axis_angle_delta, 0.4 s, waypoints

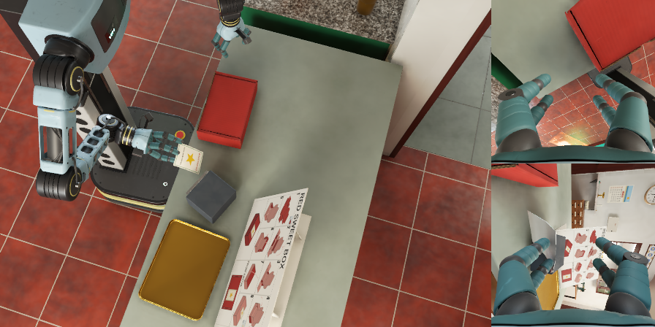R 304 -212 150, 98 -3 -21, 21 -1 98, 64, tips 18 -41 131, 19 40 131, -19 40 131, -19 -40 131. L 385 185 174, 0 0 -100, -59 -80 0, 63, tips 19 40 131, 19 -39 131, -19 -40 131, -19 40 131. Base. Camera 657 -760 1685, -8 34 -94, 97 23 0

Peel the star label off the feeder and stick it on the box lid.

right position: -0.1 0.1 0.2; rotation: -0.37 -0.75 0.55 0.4; gripper: 4.2; thumb: 0.0 1.2 0.0; index: 0.0 -1.2 0.0; middle: 0.0 -1.2 0.0; ring: 0.0 1.2 0.0
left position: -0.1 0.0 0.0; rotation: 0.04 -0.12 0.99 0.5; gripper: 6.3; thumb: 0.0 0.0 0.0; index: 0.0 0.0 0.0; middle: 0.0 0.0 0.0; ring: 0.0 0.1 0.0
base: 0.0 0.0 0.0
